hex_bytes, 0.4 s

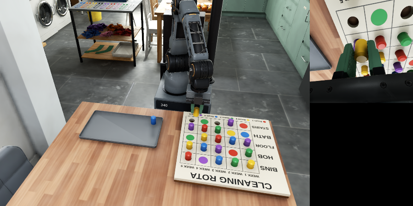R 169 625 811, -1 100 0, 98 1 -18, 23. Base. Camera 1665, -1 59 81, 100 1 0

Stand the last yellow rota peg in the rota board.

8F2BF68E37FB7F281DFFF800800800
